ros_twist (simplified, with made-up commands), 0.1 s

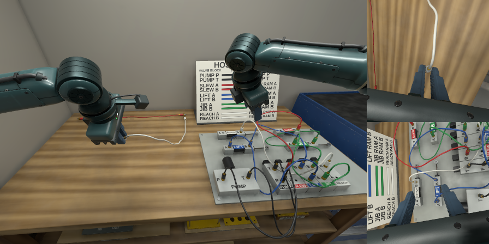R 546 -216 1096, 31 -43 -85, -95 -21 -24, 50. L 458 173 1060, 40 1 -92, -92 -1 -40, 11. Base. Head 0 34. Camera 118 0 1344, 83 0 -56, 0 -100 0

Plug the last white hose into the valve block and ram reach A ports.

right_twist: {linear: {x: 0.000, y: 0.000, z: 0.000}, angular: {x: 0.00, y: 0.00, z: 0.00}}
right_gripper: {position: 0.050}
left_twist: {linear: {x: 0.000, y: 0.000, z: 0.000}, angular: {x: 0.00, y: 0.00, z: 0.00}}
left_gripper: {position: 0.000}
cmd_vel: {linear: {x: 0.006, y: -0.097}, angular: {z: 0.62}}
head: {pan: 0.00, tilt: 0.00}
